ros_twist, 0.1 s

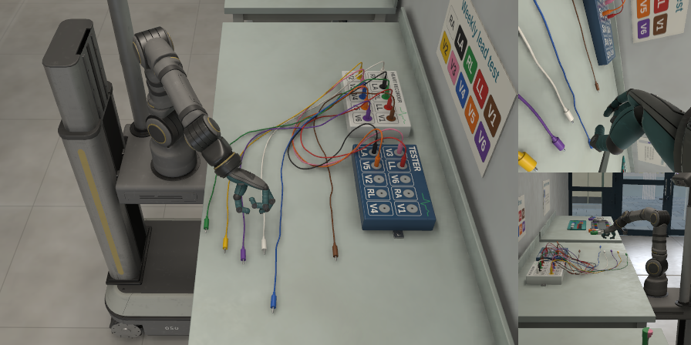R 307 -390 949, 3 -55 -83, 100 -2 5, 10, tips 14 24 91, 14 56 91, 5 36 62. Base. Camera 332 -1189 1917, -1 69 -72, 100 1 -1

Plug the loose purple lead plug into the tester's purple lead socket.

twist: {linear: {x: -0.039, y: -0.064, z: -0.122}, angular: {x: -0.17, y: 0.05, z: 0.05}}
gripper: {position: 0.010}
thumb: {thumb_x: 0.000, thumb_y: 0.000, thumb_z: 0.000}
index: {index_x: 0.000, index_y: 0.000, index_z: 0.000}
middle: {middle_x: 0.000, middle_y: 0.000, middle_z: 0.000}
cmd_vel: {linear: {x: 0.000, y: 0.000}, angular: {z: 0.00}}
